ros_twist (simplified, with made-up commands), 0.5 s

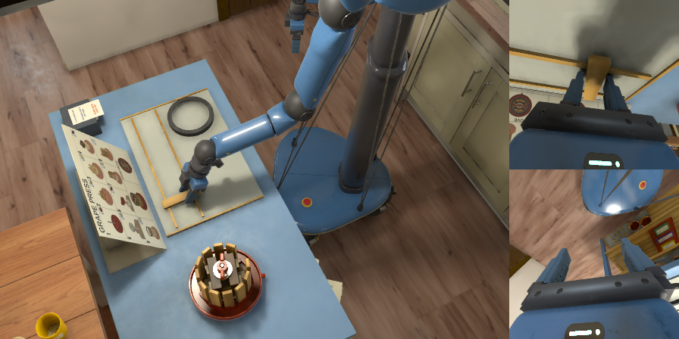R 176 -215 909, 0 0 -100, 0 100 0, 94. L 519 417 811, 37 20 -91, -49 87 0, 38. Base. Camera 207 1213 2355, 5 -51 -86, -100 -7 -2

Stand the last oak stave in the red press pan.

right_twist: {linear: {x: 0.000, y: 0.000, z: 0.000}, angular: {x: 0.00, y: 0.00, z: 0.00}}
right_gripper: {position: 0.094}
left_twist: {linear: {x: 0.001, y: 0.001, z: -0.005}, angular: {x: 0.00, y: 0.00, z: 0.01}}
left_gripper: {position: 0.000}
cmd_vel: {linear: {x: 0.000, y: 0.000}, angular: {z: 0.000}}
